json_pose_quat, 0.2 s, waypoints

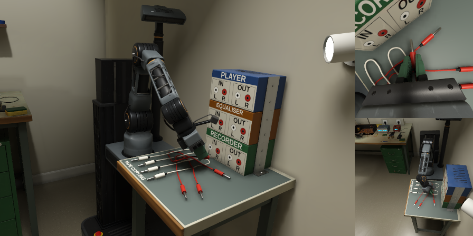R 477 36 61, 25 50 -83, 90 -43 1, 12. Base. Camera 1090 -531 431, -77 57 -28, 58 81 6
{"arm": {"position": [0.477, 0.036, 0.061], "rotation": [0.152, -0.807, -0.513, -0.250], "gripper": 0.012}, "base": [0.000, 0.000, 0.000]}

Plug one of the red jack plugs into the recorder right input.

{"arm": {"position": [0.463, 0.041, 0.058], "rotation": [0.187, -0.733, -0.613, -0.230], "gripper": 0.000}}
